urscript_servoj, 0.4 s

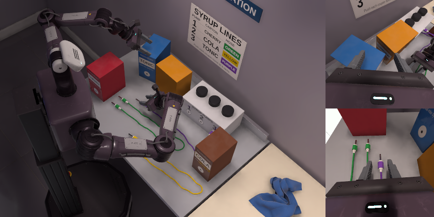R joints 72 18 -88 78 -55 30 -146, 430 127 59, -38 71 -60, 88 47 0, 40. L joints 112 92 -97 126 -53 -1 -79, 519 293 259, 70 -32 -64, -42 -91 0, 78. Torso joints 698. Base. Camera 20 -1035 1704, 24 53 -81, 93 -38 2
servoj([1.2565, 0.3140, -1.5329, 1.3658, -0.9531, 0.5151, -2.5412]) # right
rq_move(161) # right
servoj([1.9580, 1.6127, -1.7005, 2.2027, -0.9220, -0.0223, -1.3769]) # left
rq_move(75) # left
set_torso([0.698])
set_base([0.000, 0.000, 0.0000])

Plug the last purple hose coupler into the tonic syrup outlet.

servoj([1.2483, 0.2984, -1.5366, 1.3592, -0.9447, 0.5032, -2.5385]) # right
servoj([1.9577, 1.6133, -1.7007, 2.2023, -0.9215, -0.0214, -1.3779]) # left
set_base([0.000, 0.000, -0.0004])
